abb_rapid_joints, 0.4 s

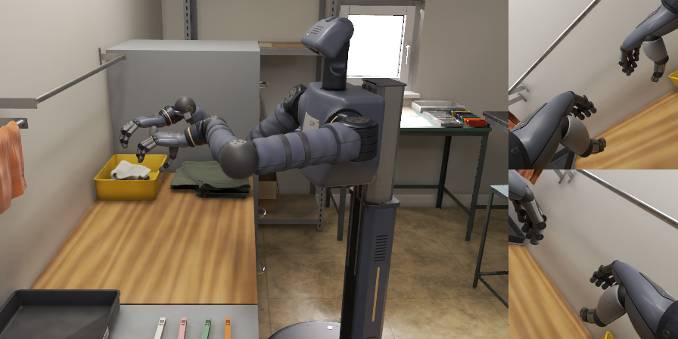R joints 35 32 -9 110 37 -68 8, 637 -240 252, 48 14 -87, 83 23 50, 52, tips 15 13 124, 21 80 126, 4 80 126, -13 81 122, -27 82 109. L joints 87 14 -90 106 18 -82 87, 587 -76 252, 52 -10 -85, -83 16 -53, 51, tips 14 -14 124, 21 -80 125, 4 -80 125, -13 -80 122, -28 -83 109. Torso joints 681. Base. Camera 622 1378 731, -22 -92 -33, -97 23 1
T_ROB_R: MoveAbsJ [34.8,31.6,-9.5,110.1,36.7,-68.2,7.9], vmax, fine, tool0;
T_ROB_R: g_MoveTo 51.6;
T_ROB_R: Set_thumb [15.2,13.4,124.5];
T_ROB_R: Set_index [21.0,79.8,125.5];
T_ROB_R: Set_middle [4.1,80.1,125.6];
T_ROB_R: Set_ring [-12.8,80.6,121.6];
T_ROB_R: Set_little [-27.3,82.4,109.1];
T_ROB_L: MoveAbsJ [87.1,13.7,-90.3,106.1,18.3,-82.4,87.1], vmax, fine, tool0;
T_ROB_L: g_MoveTo 51.1;
T_ROB_L: Set_thumb [14.5,-14.0,124.4];
T_ROB_L: Set_index [21.3,-79.8,125.3];
T_ROB_L: Set_middle [3.9,-80.3,125.0];
T_ROB_L: Set_ring [-12.8,-80.5,121.7];
T_ROB_L: Set_little [-27.8,-82.6,109.2];
Set_torso [681.0];
Set_base [0.0,0.0,0.0];

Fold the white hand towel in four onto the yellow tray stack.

T_ROB_R: MoveAbsJ [34.6,31.7,-9.3,109.8,37.0,-67.8,7.6], vmax, fine, tool0;
T_ROB_R: g_MoveTo 51.9;
T_ROB_R: Set_thumb [15.0,14.0,124.5];
T_ROB_R: Set_index [20.9,79.1,125.5];
T_ROB_R: Set_middle [4.1,79.8,125.5];
T_ROB_R: Set_ring [-12.8,80.8,121.6];
T_ROB_R: Set_little [-27.3,82.1,109.1];
T_ROB_L: MoveAbsJ [87.0,13.2,-90.4,105.4,18.3,-82.2,87.0], vmax, fine, tool0;
T_ROB_L: g_MoveTo 51.0;
T_ROB_L: Set_thumb [14.5,-13.7,124.4];
T_ROB_L: Set_index [21.3,-79.9,125.3];
T_ROB_L: Set_middle [3.9,-80.4,125.0];
T_ROB_L: Set_ring [-12.7,-80.6,121.7];
T_ROB_L: Set_little [-27.8,-82.2,109.2];
Set_base [-18.5,-0.6,4.1];
